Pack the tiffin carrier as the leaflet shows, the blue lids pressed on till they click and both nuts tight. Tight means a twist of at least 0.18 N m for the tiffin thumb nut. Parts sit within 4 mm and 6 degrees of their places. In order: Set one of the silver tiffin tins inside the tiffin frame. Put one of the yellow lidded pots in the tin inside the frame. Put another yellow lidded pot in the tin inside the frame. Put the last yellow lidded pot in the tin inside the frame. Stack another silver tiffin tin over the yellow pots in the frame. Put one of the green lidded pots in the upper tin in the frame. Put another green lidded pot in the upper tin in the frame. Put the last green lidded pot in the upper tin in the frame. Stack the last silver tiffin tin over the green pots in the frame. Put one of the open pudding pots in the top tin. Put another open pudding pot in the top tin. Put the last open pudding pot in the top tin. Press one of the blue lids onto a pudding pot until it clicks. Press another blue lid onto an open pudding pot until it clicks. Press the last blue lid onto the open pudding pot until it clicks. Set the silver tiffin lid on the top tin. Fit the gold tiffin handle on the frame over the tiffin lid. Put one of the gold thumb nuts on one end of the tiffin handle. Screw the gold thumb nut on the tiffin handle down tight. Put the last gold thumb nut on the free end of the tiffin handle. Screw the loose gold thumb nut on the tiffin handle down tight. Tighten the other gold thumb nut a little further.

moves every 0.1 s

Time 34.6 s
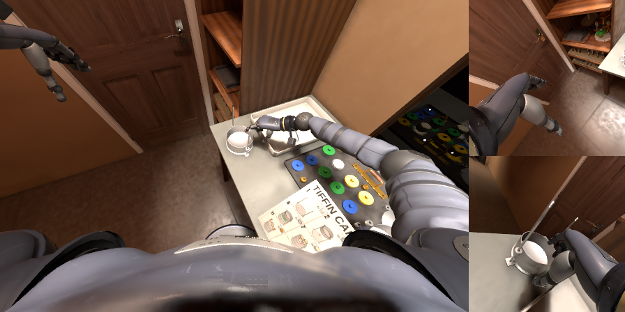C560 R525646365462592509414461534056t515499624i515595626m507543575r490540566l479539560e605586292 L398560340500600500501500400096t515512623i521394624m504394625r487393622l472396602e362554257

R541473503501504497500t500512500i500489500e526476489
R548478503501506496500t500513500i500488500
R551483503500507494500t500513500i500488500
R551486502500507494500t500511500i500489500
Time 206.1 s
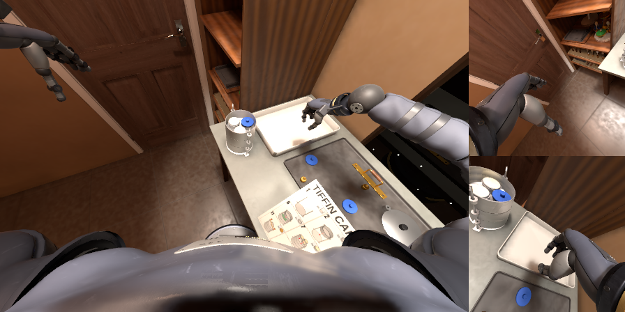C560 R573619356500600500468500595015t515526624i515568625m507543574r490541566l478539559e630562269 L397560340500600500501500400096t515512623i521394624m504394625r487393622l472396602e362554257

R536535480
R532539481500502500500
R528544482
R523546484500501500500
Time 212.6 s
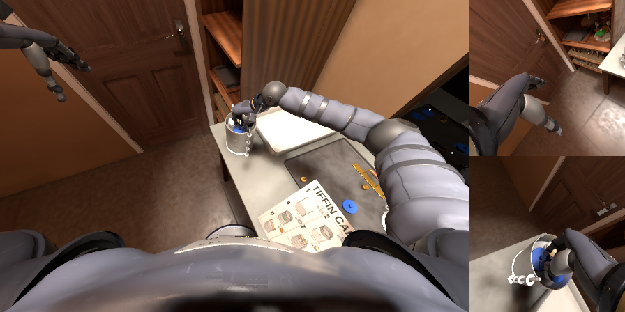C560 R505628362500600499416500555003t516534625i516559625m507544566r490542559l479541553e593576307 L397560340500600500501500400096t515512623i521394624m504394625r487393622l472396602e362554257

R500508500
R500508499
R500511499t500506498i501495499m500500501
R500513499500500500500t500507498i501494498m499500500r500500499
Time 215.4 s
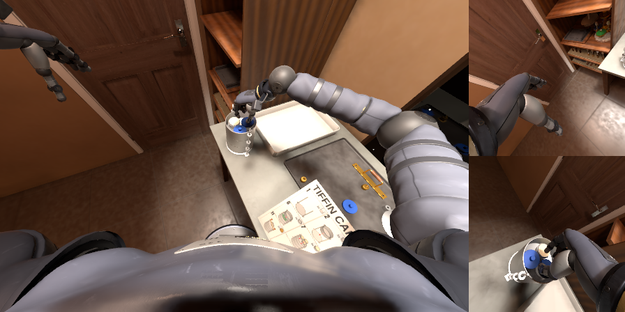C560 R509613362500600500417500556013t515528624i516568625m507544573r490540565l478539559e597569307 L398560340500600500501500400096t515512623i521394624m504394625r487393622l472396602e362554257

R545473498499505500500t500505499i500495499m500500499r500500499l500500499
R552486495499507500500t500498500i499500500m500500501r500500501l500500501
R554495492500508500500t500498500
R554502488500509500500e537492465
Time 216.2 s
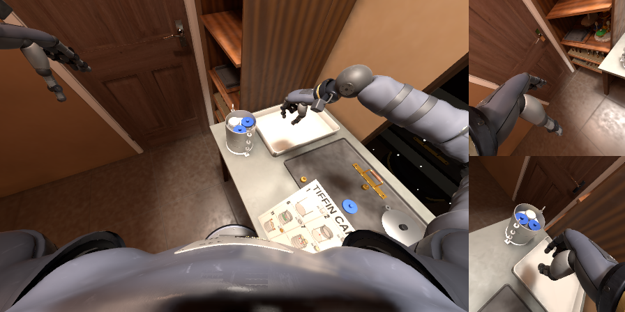C560 R552608352499600500433499574015t515526624i515568625m507543575r490540566l478539560e626562279 L397560340500600500501500400096t515512623i521394624m504394625r487393622l472396602e362554257

R548510473500510499500
R546511471499510499500
R544512469499510500500
R543513468500509500500
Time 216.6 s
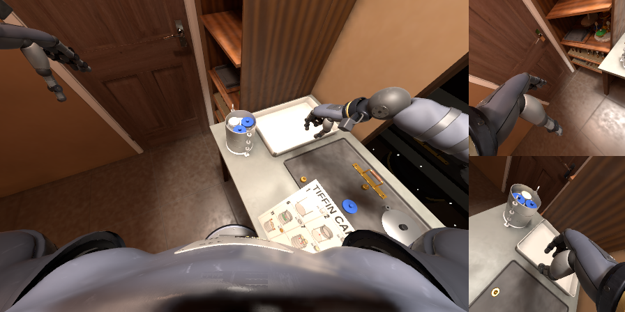C560 R572612340500600500445500584015t515526624i515568625m507544575r490540566l478539560e635556258 L397560340500600500501500400096t515512623i521394624m504394625r487393622l472396602e362554257

R542514467500508500500
R540516465500508500500
R538517464499508500500
R537519463499507500500
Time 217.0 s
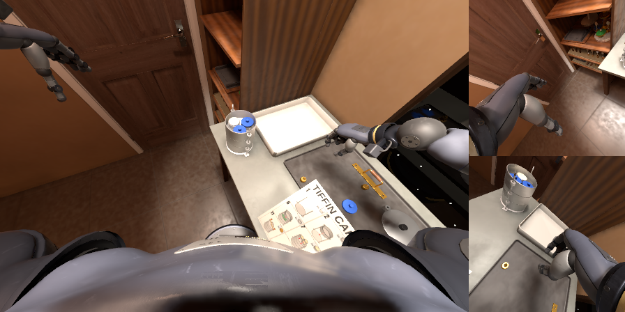C559 R589619325500600500456500590015t515526624i515568625m507544575r490540566l478539560e637546238 L397560340500600500501500400096t515512623i521394624m504394625r487393622l472396602e362554257

R536520463500507500500
R534522462500506500500e494481469
R533524462500506500500
R531526463500505500500
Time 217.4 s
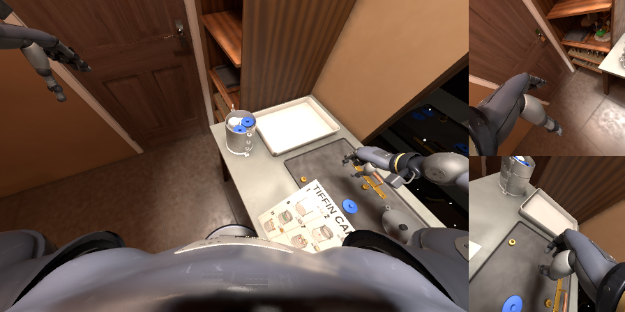C559 R604628309499600500464499593015t515526624i515568625m507544575r490540566l478539560e635537224 L398560340500600500501500400096t515512623i521394624m504394625r487393622l472396602e362554257

R529529463499504499500
R526531467499503500500
R523532470500503500500
R521535474
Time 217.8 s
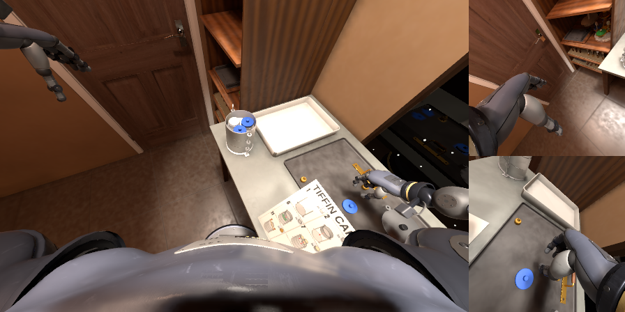C560 R615641294500600500470500595015t515526624i515568625m507544575r490540566l478539560e634535219 L398560340500600500501500400096t515512623i521394624m504394625r487393622l472396602e362554257

R517539478500502499500e500531485
R510536485e501528494
R505528492e501523498
R501516497e501515500
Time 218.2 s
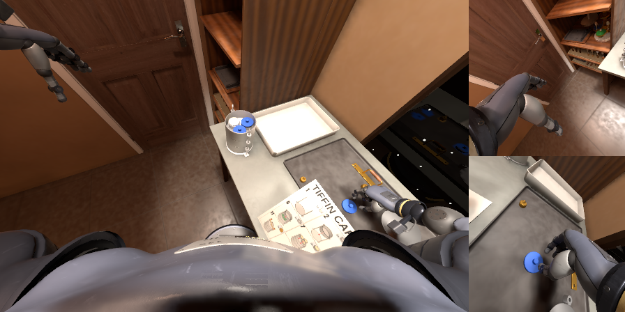C559 R620655289500600500472500596015t515526624i515568625m507544575r490540566l478539560e634548215 L397560340500600500501500400096t515512623i521394624m504394625r487393622l472396602e362554257

R500506499e500504501
Re501499502
hold
hold
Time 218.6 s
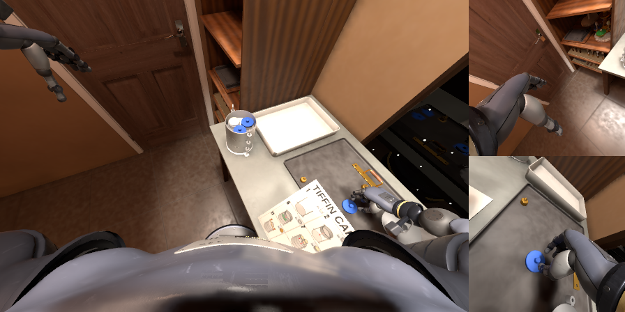C559 R620657288500600500471500596015t515526624i515568625m507544575r490540566l478539560e634548215 L398560340500600500501500400096t515512623i521394624m504394625r487393622l472396602e362554257

hold
hold
hold
R499507500t500502500i500497500
R498515500500500501500t500504500i501495500
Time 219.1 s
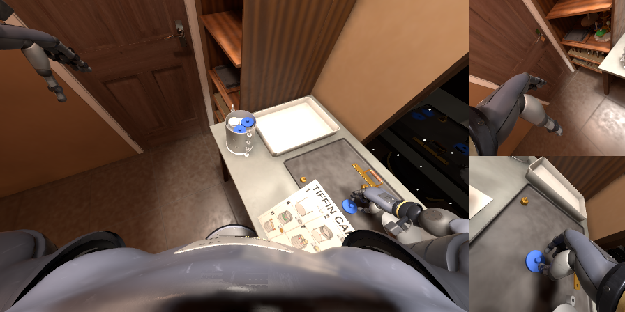C560 R620657288500600500471500596015t515526624i515568625m507544575r490540566l478539560e634549215 L397560340500600500501500400096t515512623i521394624m504394625r487393622l472396602e362554257

R499516500t500504500i501495500e501513504
R500513500t500504500i501495500e501509506
R501508499t500503500i500495500e501504504
Rt500503500i500495500e500502501
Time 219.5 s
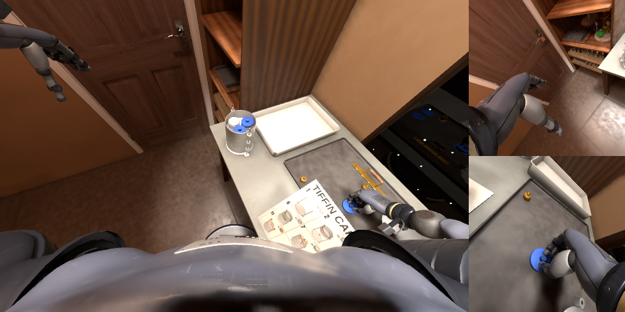C560 R619664288499600500471500596007t515531624i516562626m507544575r490540566l478539560e634553217 L397560340500600500501500400096t515512623i521394624m504394625r487393622l472396602e362554257

Rt500503500i500495500
R500501499t500499500i501494500
R500501500t500499500i501497500
Rt500505499i501495498m500500499r500500499l501500499
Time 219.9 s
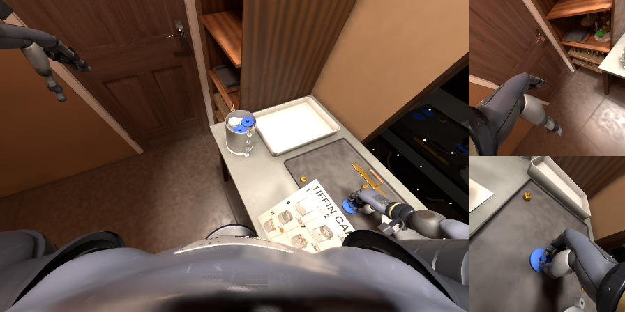C560 R620664288499600500471500596005t515531624i516558626m507544575r490540566l478539560e634553217 L398560340500600500501500400096t515512623i521394624m504394625r487393622l472396602e362554257

Rt500510497i501491496m500500497r500500497l501500497
Rt501512496i502489495
Rt501511497m500500497r500500497l501500497
Ri502489496m500500497r500500497l501500497
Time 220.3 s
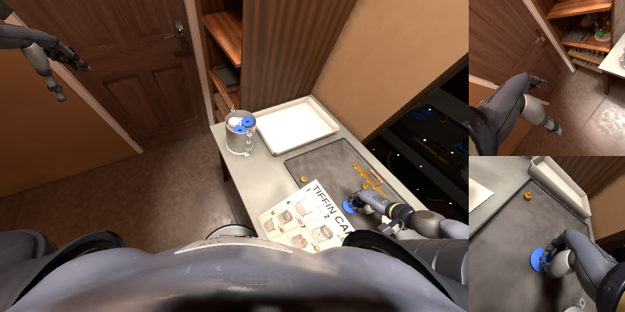C559 R620664288499600500471500596002t515533624i517557625m507544571r490540563l479539557e634554217 L397560340500600500501500400096t515512623i521394624m504394625r487393622l472396602e362554257

R500498500i501490497m500500497
R500488500m500500497r500500497l500500498
R499476501m500500497r499500497l500500498
R496468504
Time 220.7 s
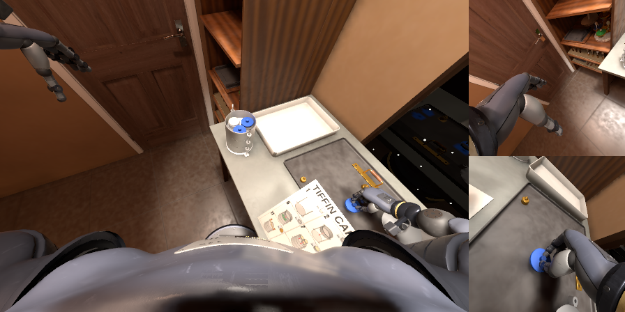C560 R619659288500600500471500596003t515533624i516557625m507544568r490540560l479539554e634549217 L397560340500600500501500400096t515512623i521394624m504394625r487393622l472396602e362554257

R494465508i502489496m500500497r500501497l500501498
R492466512
R491472514500501500500m500500497r500501498l500501498
R490479515
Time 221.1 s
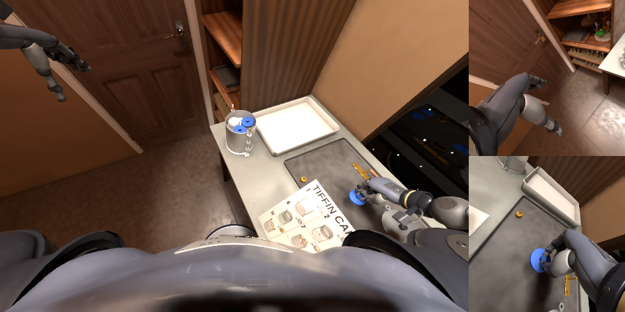C559 R617645292500600500472500596003t515533624i516557625m507544565r490541557l479540552e634534222 L398560340500600500501500400096t515512623i521394624m504394625r487393622l472396602e362554257

R489482515500501500500
R489481516500501500500m500501498r500502499l500501499
R487481518500501500500
R485482520500502500500
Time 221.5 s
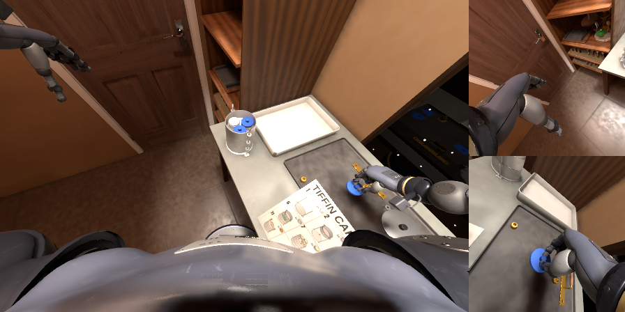C559 R611636300500600500474500597003t515533624i516557625m507545563r490543556l478541551e633524233 L397560340500600500501500400096t515512623i521394624m504394625r487393622l472396602e362554257

R484483521
R481481525501502500500
R477478532501503500500e483472545
R471477536500504500500e474467557
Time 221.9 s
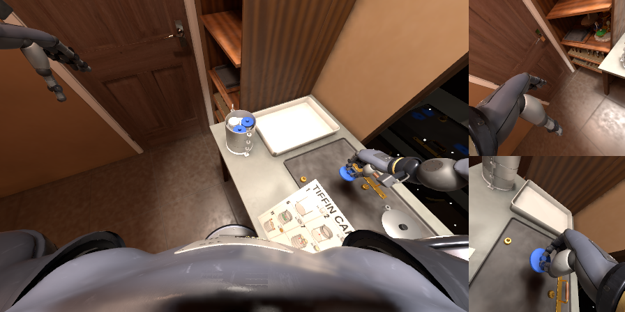C559 R602627312500600500478500598003t515533624i516557625m507545562r490543556l478542551e628513250 L397560340500600500501500400096t515512623i521394624m504394625r487393622l472396602e362554257

R466478539500504501500e465466562
R464479540500504501500e458469558
R464480539500505500500e455474550
R464481538501506500500e453478543
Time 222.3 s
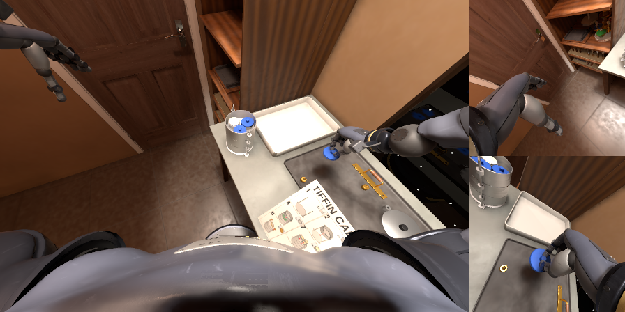C560 R587619329500600499485501599003t515533624i516557625m507545562r490543556l478542551e611499274 L398560340500600500501500400096t515512623i521394624m504394625r487393622l472396602e362554257

R470486531501504501500
R484493516501502501500
R496498504
hold
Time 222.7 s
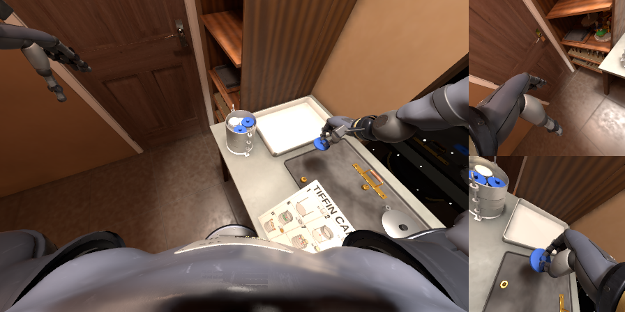C560 R581616335499600500488500599003t515533624i516557625m507545562r490543556l478542551e601496283 L398560340500600500501500400096t515512623i521394624m504394625r487393622l472396602e362554257

hold
hold
R500495500
R501490500
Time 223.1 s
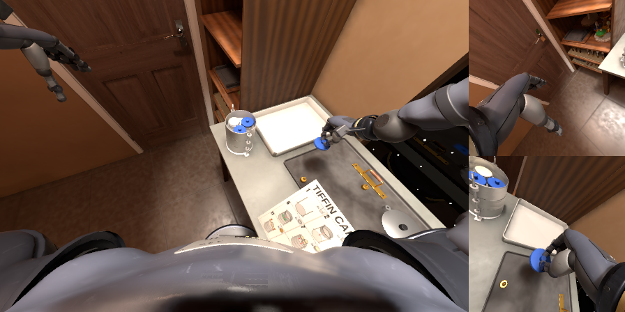C560 R581615335499600501488499599003t515533624i516557625m507545562r490543556l478542551e601495282 L398560340500600500501500400096t515512623i521394624m504394625r487393622l472396602e362554257

R501488500
R501489499500500501500
R501493500
hold
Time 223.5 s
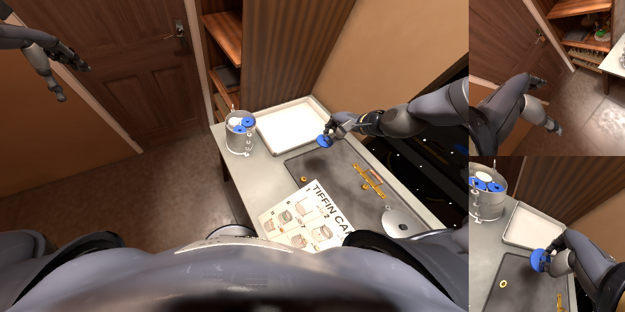C559 R581611335498600501488499599003t515533624i516557625m507545562r490543556l478542551e601492279 L397560340500600500501500400096t515512623i521394624m504394625r487393622l472396602e362554257

hold
R500500500
Rt502511497i501490497
hold
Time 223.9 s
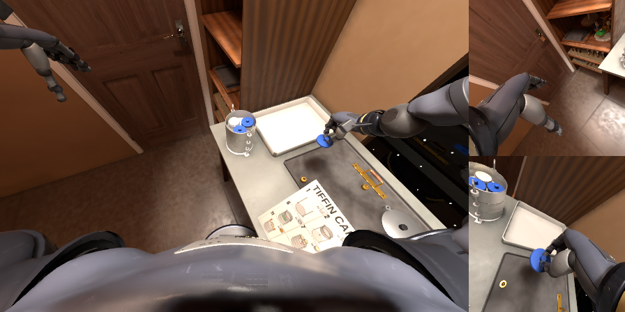C560 R581611335498600501488499599003t515533624i516557625m507545562r490543556l478542551e601492279 L398560340500600500501500400096t515512623i521394624m504394625r487393622l472396602e362554257

hold
hold
hold
hold
R500495500
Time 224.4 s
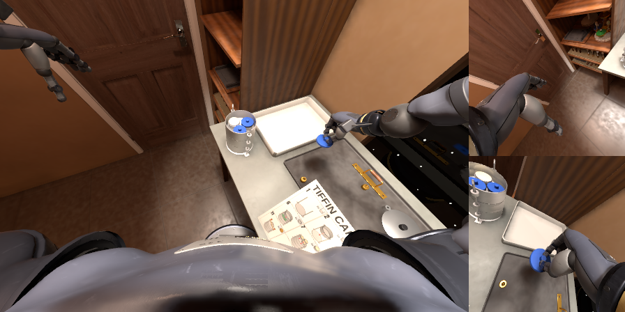C560 R581611335498600501488499599003t515534624i516557626m507545562r490543556l478542551e601492278 L398560340500600500501500400096t515512623i521394624m504394625r487393622l472396602e362554257

R501491500500499500500
R501488499
R501489499
R500493500500500501500
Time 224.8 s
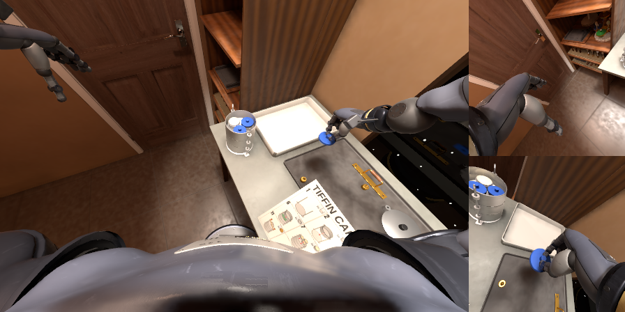C559 R582607335498600501487499599003t515534624i516557626m507545562r490543556l478542551e600490275 L397560340500600500501500400096t515512623i521394624m504394625r487393622l472396602e362554257

R500498500
hold
hold
hold
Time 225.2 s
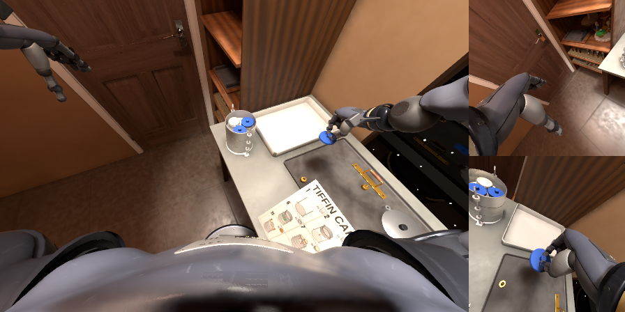C560 R582606335498600501487499599003t515534624i516557626m507545562r490543556l478542551e601490274 L398560340500600500501500400096t515512623i521394624m504394625r487393622l472396602e362554257

hold
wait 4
R501498500
R503495500500499500500
R504491499
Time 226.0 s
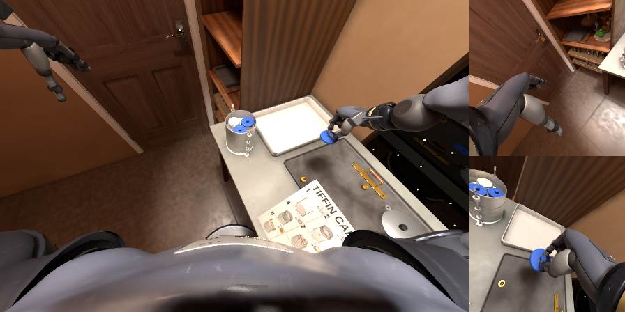C560 R583605335498600501486499599003t515534624i516557626m507545562r490543556l478542551e601489273 L398560340500600500501500400096t515512623i521394624m504394625r487393622l472396602e362554257

R506489498500498500500
R508487497500497499500t500511497i502489496
R509487496500497499500
R508488495500496500500
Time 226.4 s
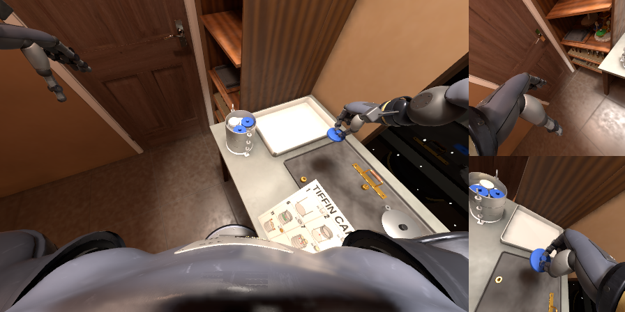C560 R586600333498600501482499598003t515533624i516557626m507545562r490543556l478542551e603487266 L397560340500600500501500400096t515512623i521394624m504394625r487393622l472396602e362554257

R507490494500495500500
R506493493500495500500
R504496494500494500500
R503499495499494500500
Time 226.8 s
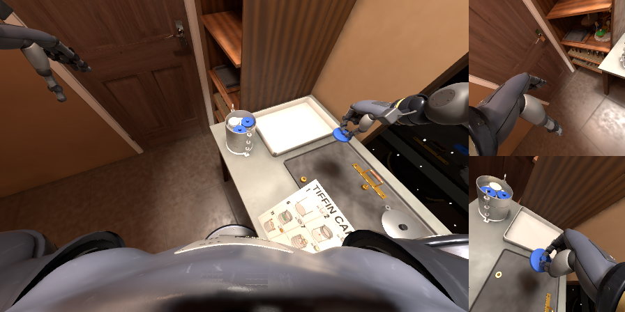C559 R588597331498600501475499597003t515533624i516557626m507545562r490543556l478542551e608489258 L397560340500600500501500400096t515512623i521394624m504394625r487393622l472396602e362554257

R502501496499495500500e512509490
R500502497500495500500e514511490
R498503498500495500500e517515490
R498503499500496499500e521520489
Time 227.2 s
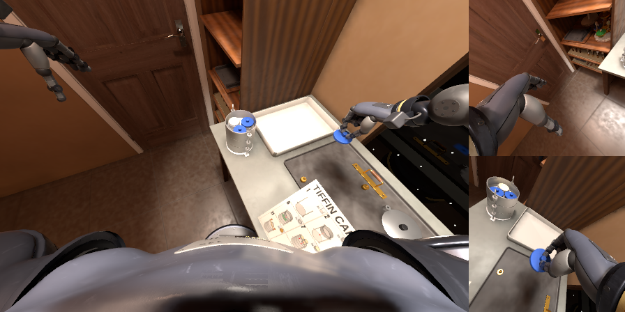C560 R588598330498600500467500594003t515533624i516557626m507545562r490543556l478542551e614493254 L398560340500600500501500400096t515512623i521394624m504394625r487393622l472396602e362554257

R499503499500496499500e527528485
R499503500500497500500e531538481
R498503501500497500500e532546481
R498503502500497500500e529552483
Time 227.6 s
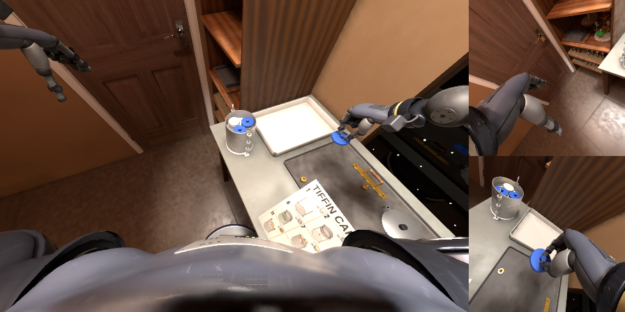C559 R587600330499600500463500593003t514533624i516557626m507545562r490543556l478542551e627509247 L397560340500600500501500400096t515512623i521394624m504394625r487393622l472396602e362554257

R497503503500497500500e525554486
R497504502500497499500e520557490
R496503502500497499500e515555493
R496503503500496500500e510551497
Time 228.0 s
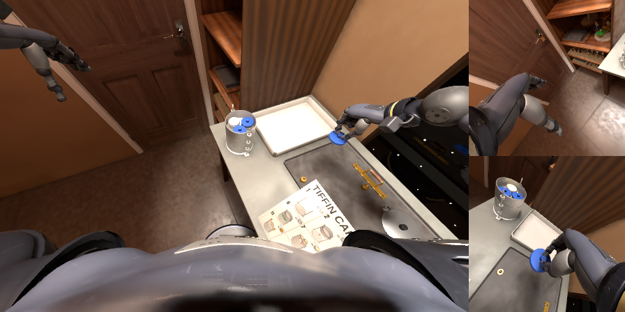C560 R586601331499600500459500591003t514533624i516557626m507545562r490543556l478542551e636532242 L397560340500600500501500400096t515512623i521394624m504394625r487393622l472396602e362554257

R495504504500496500500t502511496e506543501
R494504504500496500500e503533505
R493504505500496499500
R492504507500496499500
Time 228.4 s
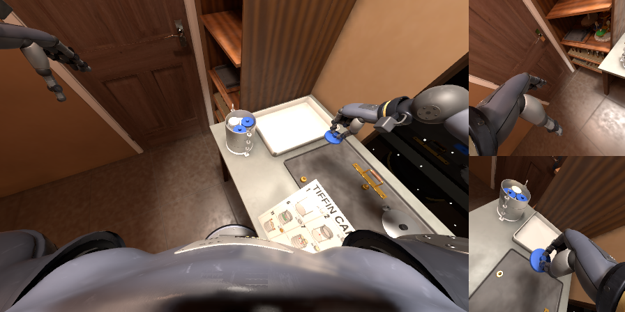C560 R583603333499600500453500588003t515533624i516557626m507545562r490543556l478542551e637548244 L397560340500600500501500400096t515512623i521394624m504394625r487393622l472396602e362554257

R490504510500495500500e499523515
R488504514500494500500e497519520
R486502517500494500500e495520524
R484501519500494500500e493523526
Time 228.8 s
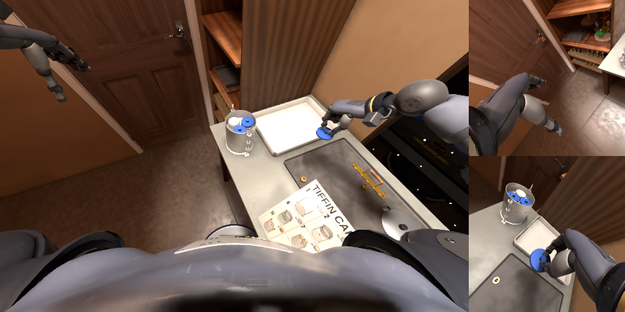C560 R577604339499600499446500584003t515533624i516557626m507545562r490543556l478542551e636557252 L397560340500600500501500400096t515512623i521394624m504394625r487393622l472396602e362554257

R483498520501495500500e492520526
R484496519501496500500
R487494517500497499500
R489494514500498500500
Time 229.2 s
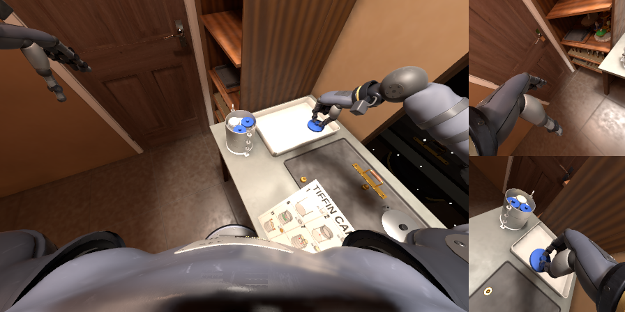C560 R571603347500600500441500581003t515533624i516557626m507545562r490543556l478542551e632565263 L397560340500600500501500400096t515512623i521394624m504394625r487393622l472396602e362554257

R491494512501499500500
R493495509501499500500
R495497505
hold
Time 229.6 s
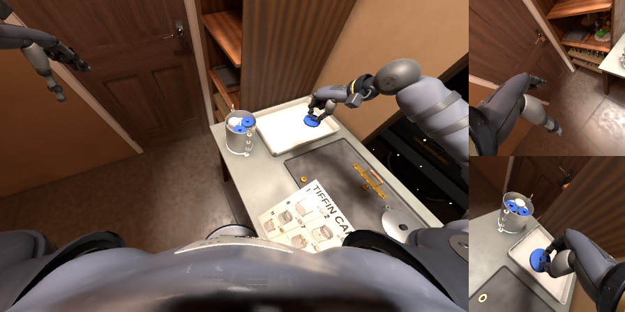C560 R568601350500600500440500580003t515533624i516557626m507545562r490543556l478542551e630568268 L398560340500600500501500400096t515512623i521394624m504394625r487393622l472396602e362554257

hold
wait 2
R489500506500502500500
R477500513500505500500
R464501519499510500500e480512534
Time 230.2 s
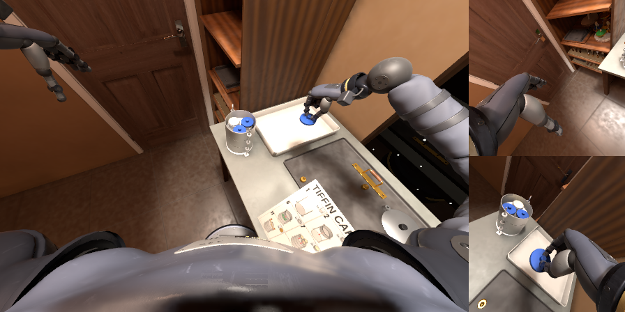C559 R564601353500600500443499582003t515533624i516557626m507545562r490543556l478542551e627570273 L397560340500600500501500400096t515512623i521394624m504394625r487393622l472396602e362554257

R456501522499514500500
R453502523500517499500
R454503521501519499500
R457503518501520500500
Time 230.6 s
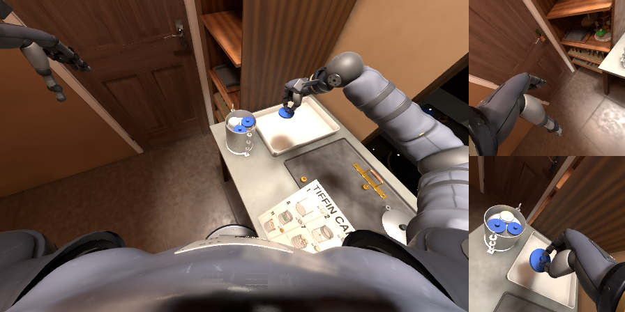C560 R545602362500600500464501593003t515533624i516557626m507545562r490543556l478542551e614576290 L398560340500600500501500400096t515512623i521394624m504394625r487393622l472396602e362554257

R459504515500520500500
R460505514500519500500
R460506513500519500500
R459507513500519500500
